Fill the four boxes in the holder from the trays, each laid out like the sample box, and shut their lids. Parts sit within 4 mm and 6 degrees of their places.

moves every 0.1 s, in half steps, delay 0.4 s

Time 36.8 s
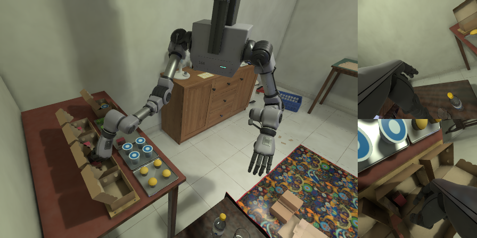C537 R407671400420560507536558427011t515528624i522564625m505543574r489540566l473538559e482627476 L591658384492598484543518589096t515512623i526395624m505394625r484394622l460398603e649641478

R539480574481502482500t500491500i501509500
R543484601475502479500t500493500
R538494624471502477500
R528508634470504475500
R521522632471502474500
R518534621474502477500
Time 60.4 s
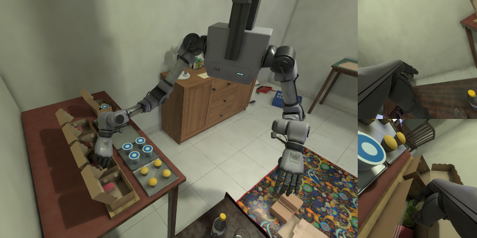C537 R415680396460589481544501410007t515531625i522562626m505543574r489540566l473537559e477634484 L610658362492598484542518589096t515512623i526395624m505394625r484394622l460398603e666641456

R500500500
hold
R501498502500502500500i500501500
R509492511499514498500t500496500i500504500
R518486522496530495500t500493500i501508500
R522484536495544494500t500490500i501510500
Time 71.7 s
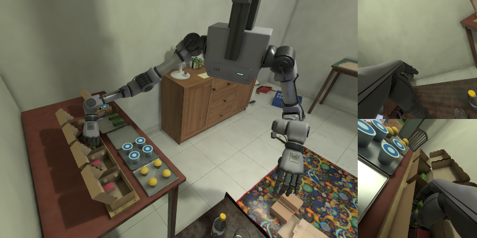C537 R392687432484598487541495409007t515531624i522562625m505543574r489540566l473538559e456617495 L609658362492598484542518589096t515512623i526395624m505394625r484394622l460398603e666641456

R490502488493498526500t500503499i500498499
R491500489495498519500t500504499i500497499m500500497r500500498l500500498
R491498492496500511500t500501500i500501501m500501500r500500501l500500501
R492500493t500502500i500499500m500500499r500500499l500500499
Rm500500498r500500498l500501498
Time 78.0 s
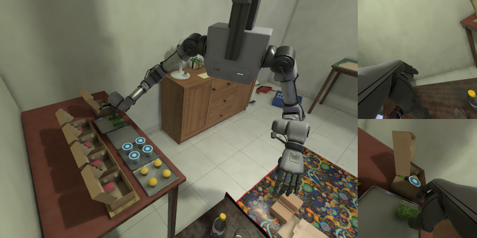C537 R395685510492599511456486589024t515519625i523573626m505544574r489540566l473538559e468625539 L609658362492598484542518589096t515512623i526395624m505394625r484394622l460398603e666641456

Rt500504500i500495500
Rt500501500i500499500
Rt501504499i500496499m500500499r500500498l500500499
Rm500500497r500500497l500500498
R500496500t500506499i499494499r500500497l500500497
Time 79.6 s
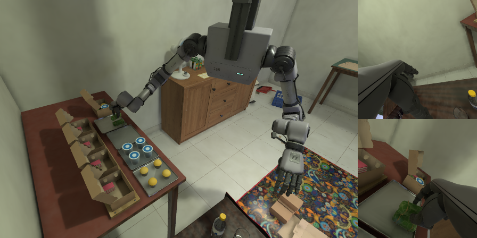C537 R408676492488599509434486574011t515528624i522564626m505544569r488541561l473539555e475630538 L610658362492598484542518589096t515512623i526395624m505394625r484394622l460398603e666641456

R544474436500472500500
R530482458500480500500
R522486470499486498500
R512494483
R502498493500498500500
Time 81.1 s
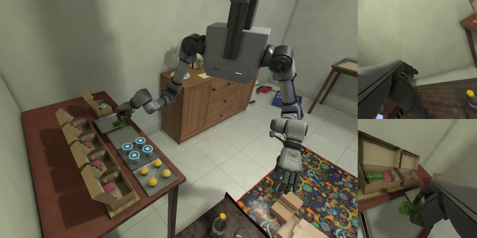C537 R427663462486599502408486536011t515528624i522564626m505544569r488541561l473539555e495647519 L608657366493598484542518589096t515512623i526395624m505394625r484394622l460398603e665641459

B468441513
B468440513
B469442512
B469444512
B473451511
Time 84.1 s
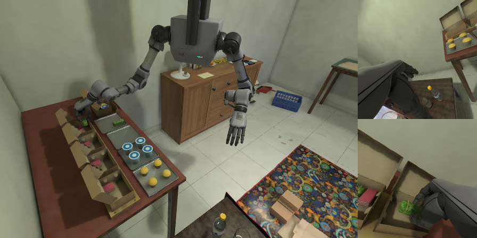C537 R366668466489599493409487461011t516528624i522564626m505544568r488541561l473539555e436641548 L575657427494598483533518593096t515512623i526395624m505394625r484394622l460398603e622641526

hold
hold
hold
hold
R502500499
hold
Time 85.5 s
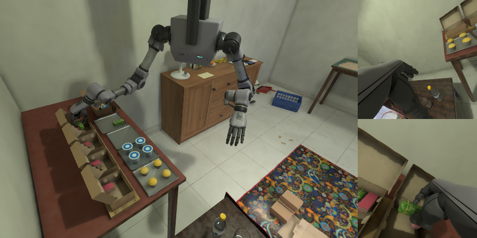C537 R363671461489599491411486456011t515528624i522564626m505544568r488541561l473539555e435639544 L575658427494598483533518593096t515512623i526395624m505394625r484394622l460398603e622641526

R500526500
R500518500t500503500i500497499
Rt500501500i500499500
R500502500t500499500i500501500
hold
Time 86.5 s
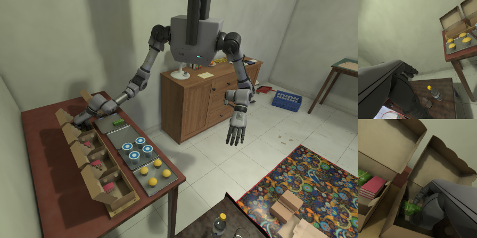C537 R363688461489599491412486455013t515526624i522565626m505544568r488541561l473539555e438640542 L575658427494598483533518593096t515512623i526395624m505394625r484394622l460398603e622641526

Rm500500503r500499503l500499502
R500496500t500501500m500500505r500499504l500499503
R500482500500498500500l500499503
R500468500500494500500i500499500m500500503r500500502
R500470503502478499500l500500501
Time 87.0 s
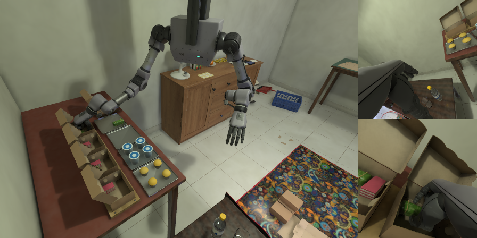C537 R363688461489599491412486455018t515523624i522569626m505544568r489541561l473539555e438640542 L575658427494598483533518593096t515512623i526395624m505394625r484394622l460398603e622641526

R501482504503462500500t500502500i500497500m500500501r500500501l500500501
R502492506503446500500i500497499
R503494507503438500500t500505499i499494498m500500499r500500499l500500499
R503496507503436500500t500501500i500498500m500500501r500500501l500500501
R503498507503434500500t500501500l500500501
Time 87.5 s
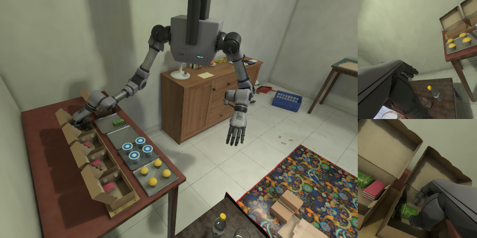C537 R363683461490599491417487446017t515524624i522569626m505544574r489540565l473538559e436640544 L575657427494598483533518593096t515512623i526395624m505394625r484394622l460398603e622641526

R504500505503434500500t501503500i500498500m500500499r500500499l500500499
R504500505503434500500t500501500i500499500m500500499r500500499l500500499
R505500503501434502500i500501500m500499500r500499500
R508502504501434502500i500501500m500500501r500500501l500500501
R508506504501436502500
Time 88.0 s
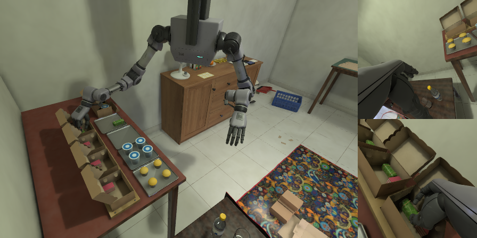C537 R364682463494599490460488409012t515527624i522565626m505544575r489540566l473538560e426636554 L575658427494598483533518593096t515512623i526395624m505394625r484394622l460398603e622641526

R507508505501438502500
R505510503500446503500
R504516502500458503500
R506528501500474500500
R502536499501488502500
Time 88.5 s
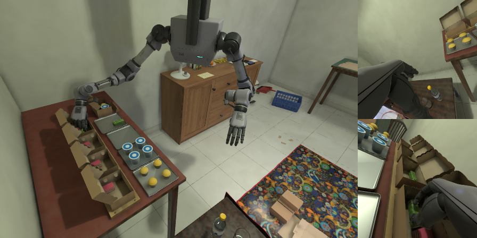C537 R366683464498599489518490402011t515528624i522564625m505543574r489540566l473538560e417628551 L575658427494598483533518593096t515512623i526395624m505394625r484394622l460398603e622641526

R497528497498496514500
R494514492493500526500
R491506492490502536500
R491502489489502540500
R493500488491500533500
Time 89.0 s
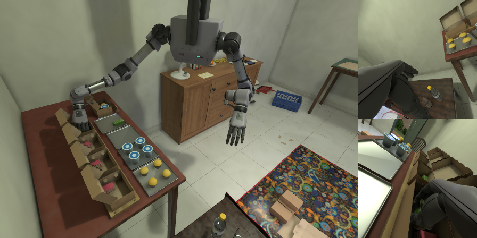C537 R367689464498599488544490411011t515528624i522564625m505544574r489540566l473538560e414622538 L575658427494598483533518593096t515512623i526395624m505394625r484394622l460398603e622641526

R494500492492500522500
R492500493496500511500
R492500493498500504500
R495498494
R499496498
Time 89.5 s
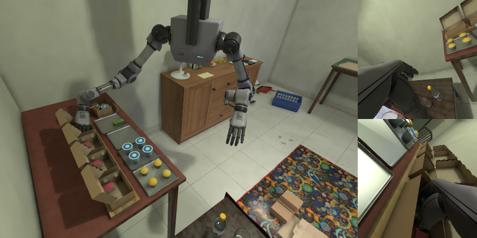C537 R364690461470593481546497411011t515528624i522564625m505544574r489540566l473538560e420630547 L575658427494598483533518593096t515512623i526395624m505394625r484394622l460398603e622641526

R504476505
R509452508
R510436510
R506436508
R505448503
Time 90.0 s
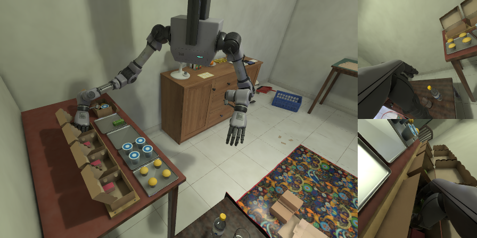C537 R363689460467592479546497411011t515528624i522564625m505544574r489540566l473538560e420630547 L575658427494598483533518593096t515512623i526395624m505394625r484394622l460398603e622641526

R501468502
R501486502
hold
hold
hold
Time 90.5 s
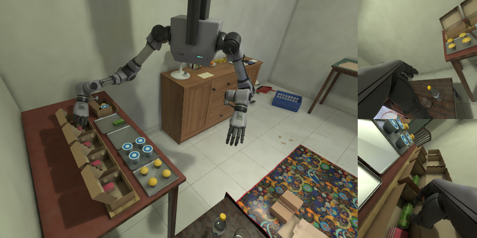C537 R364674462466592480546497411011t515528624i522564625m505544574r489540566l473538560e418629555 L575658427494598483533518593096t515512623i526395624m505394625r484394622l460398603e622641526

R520494515502500493500t500496500i500504500
R543488534503500487500t500492500i501508500
R566488557505498481500t500492500i501508500
R582490570507498474500
R589498572507498471500
R591510571506498469500
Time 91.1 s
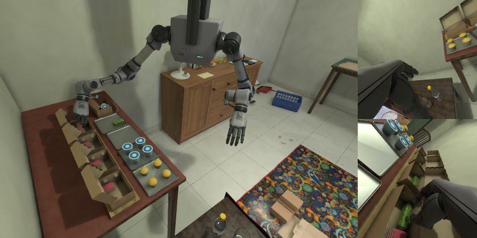C537 R366673463468593480545496411012t515528624i522565625m505544574r489540566l473538560e417629557 L575657427494598483533518593096t515512623i526395624m505394625r484394622l460398603e622641526

R588526568506498469500
R586538565506498472500
R571542553507498477500
R555540540505498481500
R534532524503500487500
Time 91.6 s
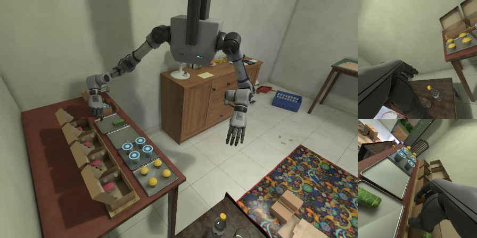C537 R388672480489598485545491411024t515520624i523573625m505544574r489540566l473538560e412622582 L575658427494598483533518593096t515512623i526395624m505394625r484394622l460398603e622641526

R517524512501500494500
R507514505500500497500
hold
hold
R497514503
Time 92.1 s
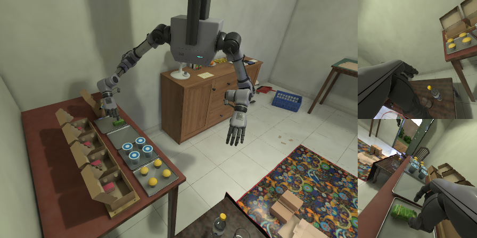C537 R405682492507599489544487411024t515520624i523573625m505544574r489540566l473538560e414619593 L575658427494598483533518593096t515512623i526395624m505394625r484394622l460398603e622641526

R498528504500502500500t500502500i500499500
R501530504t500505500i499496500
R501524502t500505500
R500512500t500504500i500496500
Rt500504500i500496500
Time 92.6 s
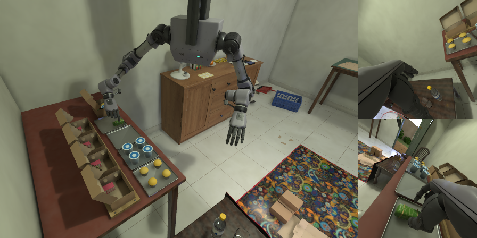C537 R406684493509599489544486411024t515520624i523573625m505544574r489540566l473538560e415621593 L575658427494598483533518593096t515512623i526395624m505394625r484394622l460398603e622641526

Ri500496500
Rt500504500i500496500
Rt500501500i500499500
Rt501503499i500497499m500500498r500500498l500500498
R498498501500502500500m500500497r500500497
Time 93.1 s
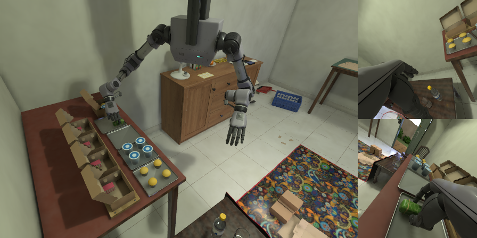C537 R406689494509599489543486411015t515526624i522568625m505544574r489540566l473538560e418625592 L575658427494598483533518593096t515512623i526395624m505394625r484394622l460398603e622641526

R493476498500506500500t501505499i500495499m500500497r500500497l500500497
R483454495500512500500m500500497r500500497
R460446491500528500500m500500497r500501498l500501498
R440450487500546500500t500504499r500501498
R429452482500556500500l500501499
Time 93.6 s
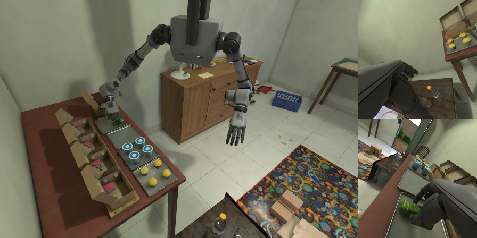C537 R406689494508599489543486411013t515527624i522566625m505544573r489540564l473538558e418624593 L575658427494598483533518593096t515512623i526395624m505394625r484394622l460398603e622641526

R424452479500560500500
R418450478498564501500
R420452480498562501500
R431458481498554501500
R441464484498546501500
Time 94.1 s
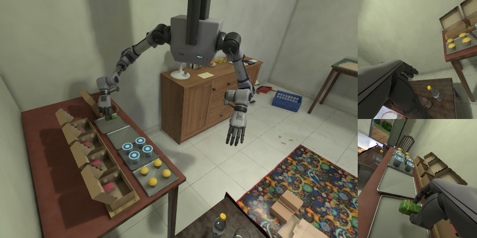C537 R395677491505599487514487402012t515528624i522565625m505544569r488541561l473539555e411614596 L575658427494598483533518593096t515512623i526395624m505394625r484394622l460398603e622641526

R458476490501534502500
R472484494501522502500
R486492496
R496498498498504501500
hold
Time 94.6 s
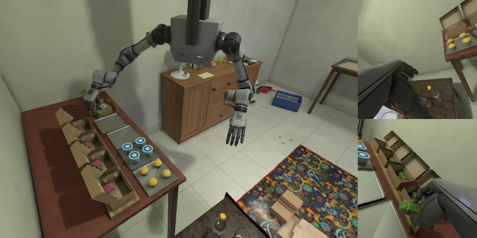C537 R375665486498599486464486408011t515528624i522565625m505544569r488541561l473539555e409613594 L575658427494598483533518593096t515512623i526395624m505394625r484394622l460398603e622641526

hold
B501501500
B505505504
B512514512
B518525520
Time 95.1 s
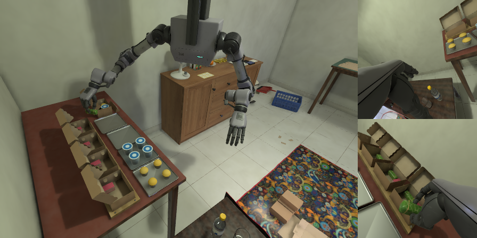C537 R372663485497599486455486412011t515528624i522565625m505544569r488541561l473539555e410616592 L575658427494598483533518593096t515512623i526395624m505394625r484394622l460398603e622641526

B525536528
B530545534
B535550539
B538551540
B540551541
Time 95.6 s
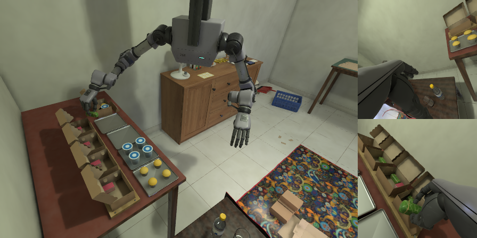C537 R377663475497599486457486411011t515528624i522565625m505544569r488541561l473539555e413615582 L582658423494598483530518594096t515512623i526395624m505394625r484394622l460398603e626641523

B540549540
B536544536
B531537531
B524529524
B517520517
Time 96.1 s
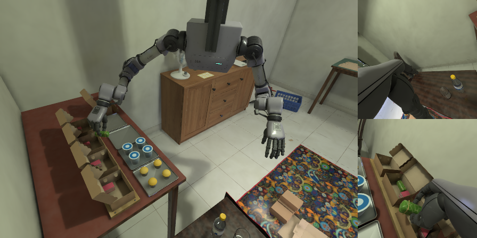C537 R408663429499599486470486406011t515528624i522565625m505544569r488541561l473539555e429616540 L619658406497598482517518597096t515512623i526395624m505394625r484394622l460398603e649641512

B508509508
hold
hold
hold
hold
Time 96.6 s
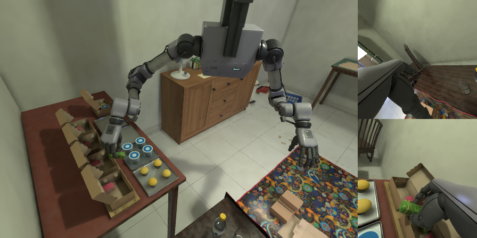C537 R436663396500599486480486403011t515528624i522565625m505544569r488541561l473539555e443616509 L648657395499598482507518598096t515512623i526395624m505394625r484394622l460398603e666641504

hold
hold
hold
hold
R507502487500514500500
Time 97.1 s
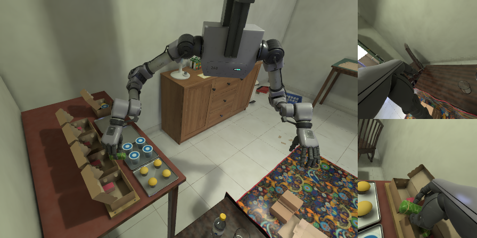C537 R436663396500599486481486403011t515528624i522565625m505544569r488541561l473539555e444616508 L648657396499598482506518598096t515512623i526395624m505394625r484394622l460398603e666641504

R515504470500530500500
R526508453500544500500
R530510442500554500500
R531510436500560500500
R530510432501562502500
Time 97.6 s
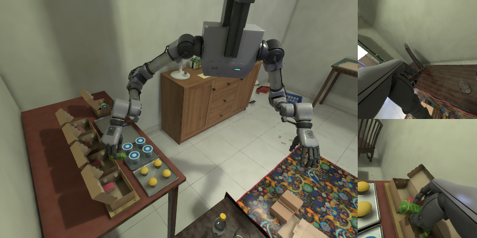C537 R436663395500599486477486404011t515528624i522565625m505544569r488541561l473539555e446618507 L647658396499598482506518598096t515512623i526395624m505394625r484394622l460398603e666641504

R526512427501562502500
R519512428501558502500
R504514432501548502500
R490516436500538503500
R484512454498522501500
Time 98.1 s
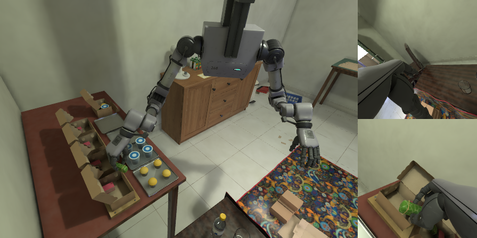C537 R442666380494599487435486425011t515528624i522565625m505544569r488541561l473539555e477642482 L648658396499598482506518598096t515512623i526395624m505394625r484394622l460398603e665641504

R484508474500508500500
R490506490
hold
R500500500498500501500
hold
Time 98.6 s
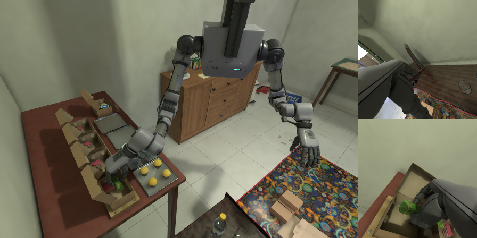C537 R442669364489599491412486455011t515528624i522565625m505544569r488541561l473539555e493638457 L648657395499598482506518598096t515512623i526395624m505394625r484394622l460398603e666641504

hold
hold
R500518497
R501540494
R500558497
